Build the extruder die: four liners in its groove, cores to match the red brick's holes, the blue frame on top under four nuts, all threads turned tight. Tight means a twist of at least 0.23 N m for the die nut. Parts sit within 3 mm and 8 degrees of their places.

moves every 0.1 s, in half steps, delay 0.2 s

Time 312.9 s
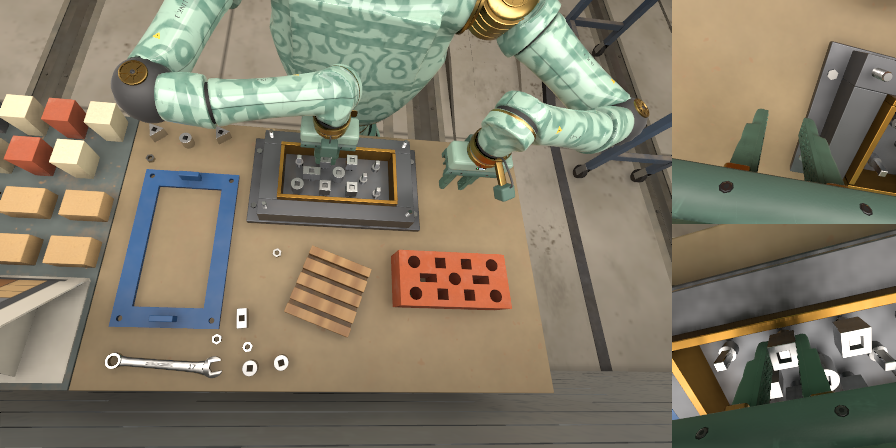C571 R512656343500600500600500497023e442601339 L579646324500600500400500504031e649610343

R503502501500500500510
R503502501500500500508
hold
hold
R503500501
R503478501
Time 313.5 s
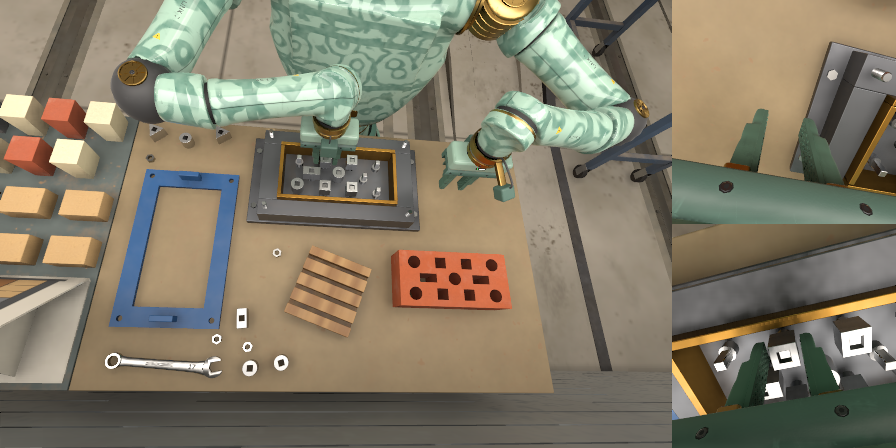C571 R512656343500600500600500497031e442601339 L579646324500600500400500504031e649610343

R501454502500500500503
R473452502500498500500
R435466502500496500500
R410486502500494500500
R400502503501494502500
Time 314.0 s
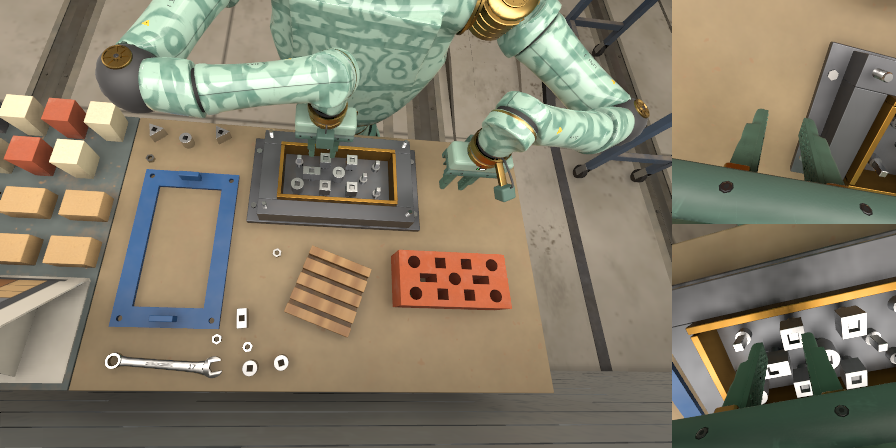C571 R505647343500600499600500498034e435594342 L579646324500600500400500504031e649610343

R396510505501494502500
R396512505501494502504
R395514507501494502500
R395512507
R396512509501496502500
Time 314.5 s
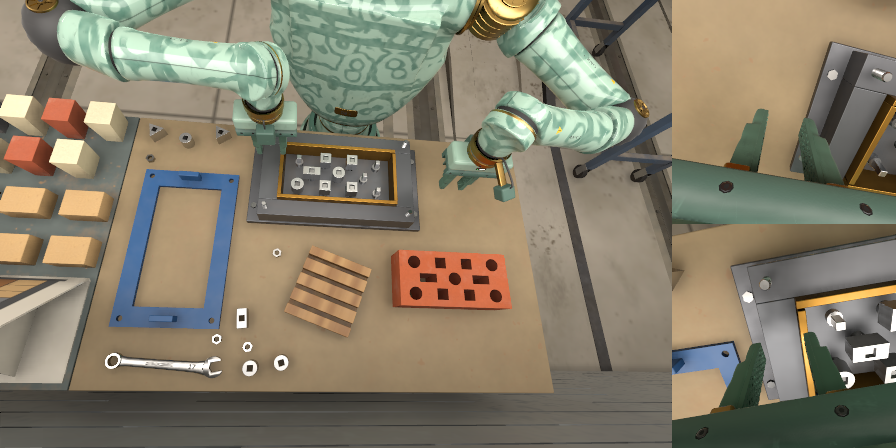C571 R476649344500600500600500504038e409592364 L579646324500600500400500504031e649610343

R397514513501494502503
R398518523501494502500
R399520533501494502500
R404522542501494502500
R411524548499494503503
